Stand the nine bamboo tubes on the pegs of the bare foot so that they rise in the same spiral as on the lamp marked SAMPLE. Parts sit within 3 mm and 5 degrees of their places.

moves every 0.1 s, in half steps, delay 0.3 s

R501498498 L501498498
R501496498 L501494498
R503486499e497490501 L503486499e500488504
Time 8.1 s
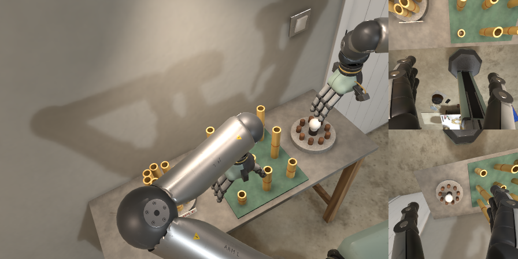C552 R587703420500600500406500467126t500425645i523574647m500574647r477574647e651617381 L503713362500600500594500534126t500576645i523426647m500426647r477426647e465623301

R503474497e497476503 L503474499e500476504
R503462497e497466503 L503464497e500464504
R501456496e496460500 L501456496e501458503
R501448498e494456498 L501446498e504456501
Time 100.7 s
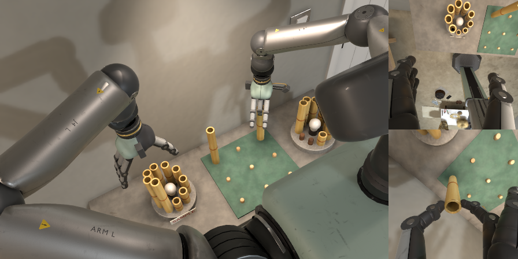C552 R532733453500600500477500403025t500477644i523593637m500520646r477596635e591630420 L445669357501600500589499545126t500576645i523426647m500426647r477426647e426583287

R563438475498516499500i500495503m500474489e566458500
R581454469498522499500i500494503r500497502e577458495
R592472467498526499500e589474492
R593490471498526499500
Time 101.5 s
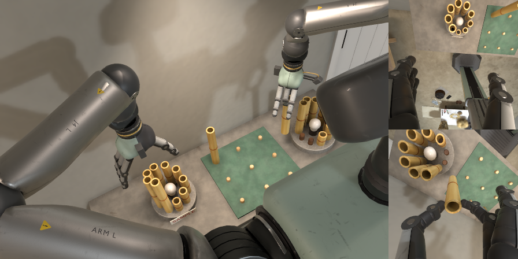C552 R559716444500600501452500412025t500477644i523581644m500520646r477587641e623618417 L446669357501600500589499545126t500576645i523426647m500426647r477426647e426583287

R539510504500514500500
R528506504500510500500
R516502502500506500500
R509500499
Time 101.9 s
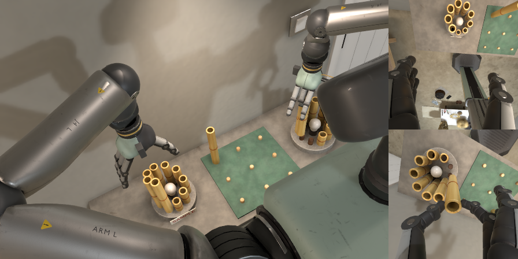C552 R571719444500600500440500420025t500477644i523579645m500520646r477587641e633621414 L446669357501600500589499545126t500576645i523426647m500426647r477426647e426583287

hold
hold
hold
hold
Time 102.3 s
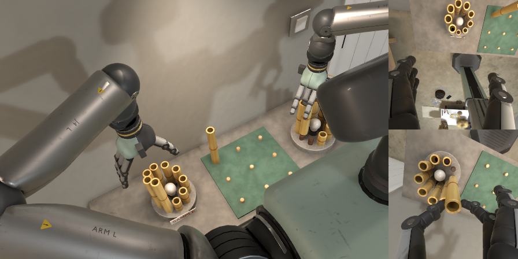C552 R574720444500600500438500422025t500477644i523578645m500520646r477587641e635621414 L446669357501600500589499545126t500576645i523426647m500426647r477426647e426583287

hold
R499498497
hold
R499498497
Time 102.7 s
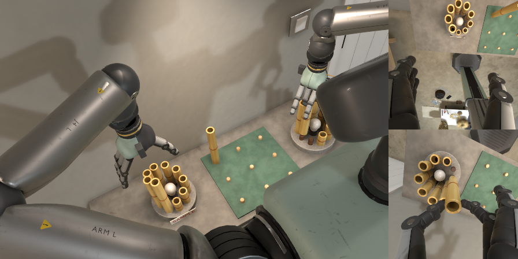C552 R573720444500600500438500421025t500477644i523578645m500520646r477587641e635621414 L446669357501600500589499545126t500576645i523426647m500426647r477426647e426583287

hold
hold
hold
R500502496
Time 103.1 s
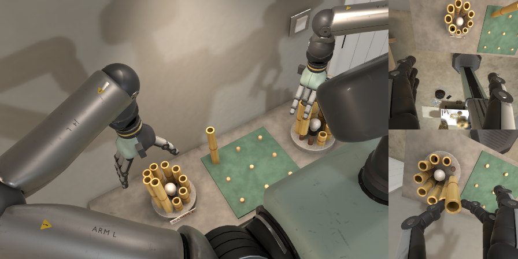C552 R573720444500600500438500421025t500477644i523578645m500520646r477587641e635621414 L446669357501600500589499545126t500576645i523426647m500426647r477426647e426583287

R500506496
R500508496
R500508496
R500508496
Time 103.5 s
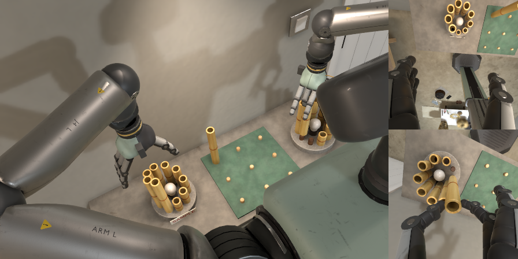C552 R573721444500600500438500421025t500477644i523578645m500520646r477587641e634622414 L446669357501600500589499545126t500576645i523426647m500426647r477426647e426583287

R501508498
R501508498
R501508498
R501508498e488498504
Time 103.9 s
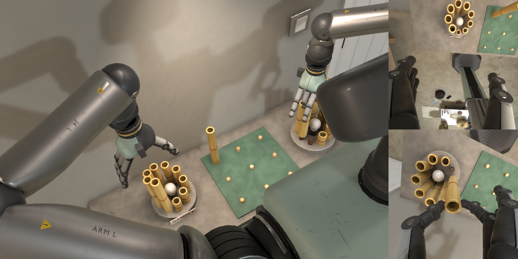C552 R573723444500600500438500421025t500477644i523578645m500520646r477587641e634623414 L446669357501600500589499545126t500576645i523426647m500426647r477426647e426583287

R501508498
R501508498
R503508497
R501508496
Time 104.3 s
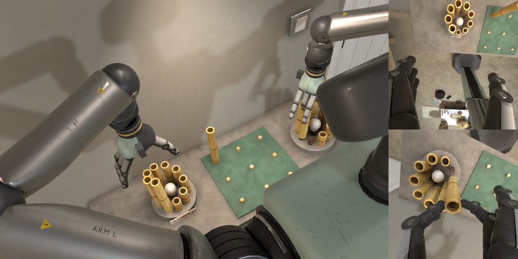C552 R573725444500600500438500421025t500477644i523578645m500520646r477587641e633623415 L446669357501600500589499545126t500576645i523426647m500426647r477426647e426583287

R501508498
R501510498
R501508498
R501508498
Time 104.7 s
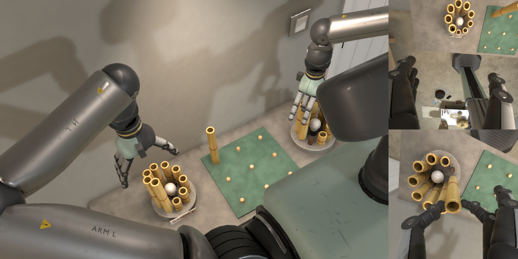C552 R573728444500600500438500421025t500477644i523578645m500520646r477587641e633624415 L446669357501600500589499545126t500576645i523426647m500426647r477426647e426583287

R501508496
R501506496
R501504498
R501502498
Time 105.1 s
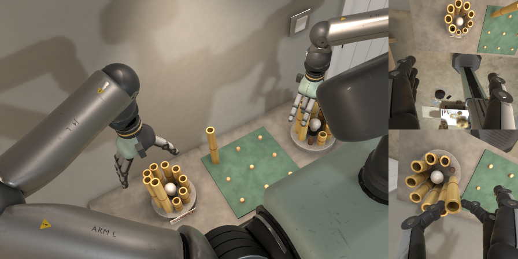C552 R573730444500600500438500421025t500477644i523578645m500520646r477587641e633625415 L446669357501600500589499545126t500576645i523426647m500426647r477426647e426583287

R501498498
hold
hold
hold
hold
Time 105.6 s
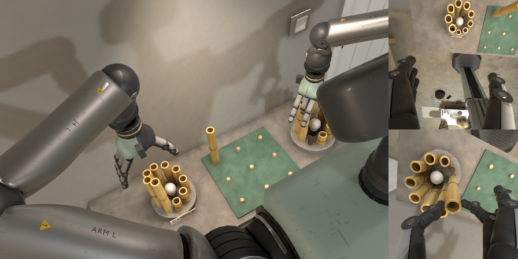C552 R573730444500600500438500421025t500477644i523578645m500520646r477587641e632625415 L446669357501600500589499545126t500576645i523426647m500426647r477426647e426583287

hold
R501500496t500516494i500499500m500476490
R501502496t500507498m500489497
Rt500499500i500501500m500500501
Ri500501500m500501500
Rt500499500
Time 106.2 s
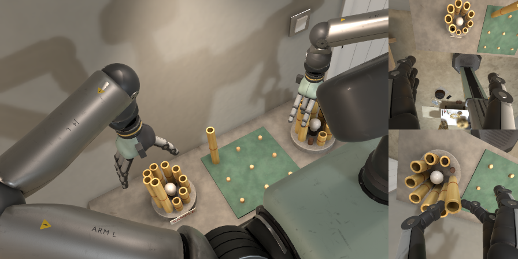C552 R573730444500600500438500421025t500477644i523578645m500520646r477587641e632625415 L446669357501600500589499545126t500576645i523426647m500426647r477426647e426583287

Rt500499500m500500499
Rt500498500m500501500
Rt500496500m500503500
hold
